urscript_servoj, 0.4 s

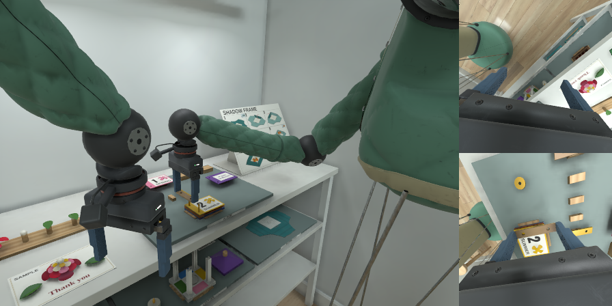R joints 36 17 -59 107 41 -108 166, 619 69 80, 0 1 -100, 99 -17 0, 80. L joints -52 126 6 139 60 -41 14, 432 374 137, 0 0 -100, 93 36 0, 110. Torso joints 872. Base. Camera 93 570 442, 56 -77 -31, -80 -60 3
servoj([0.6345, 0.2930, -1.0322, 1.8630, 0.7187, -1.8870, 2.9038]) # right
rq_move(70) # right
servoj([-0.9157, 2.1907, 0.1075, 2.4254, 1.0466, -0.7195, 0.2376]) # left
rq_move(0) # left
set_torso([0.872])
set_base([0.000, 0.000, 0.0000])

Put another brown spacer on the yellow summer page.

servoj([0.6089, 0.3185, -1.0371, 1.9114, 0.7182, -1.8962, 2.9231]) # right
rq_move(84) # right
servoj([-0.9162, 2.1916, 0.1072, 2.4234, 1.0487, -0.7180, 0.2355]) # left
set_base([0.000, 0.000, -0.0004])
